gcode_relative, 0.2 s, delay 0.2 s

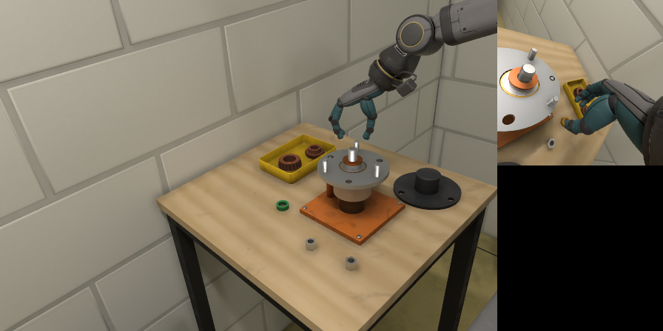R 504 -38 122, 0 1 -100, 90 43 0, 36, tips 13 15 104, 20 64 105, 5 64 105. Base. Camera 67 562 504, 69 -52 -51, -65 -75 -12

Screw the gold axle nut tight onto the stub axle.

G91 G1 X13.7 Y-6.0 Z-20.9 A0.0 B0.1 C12.5 S36.0
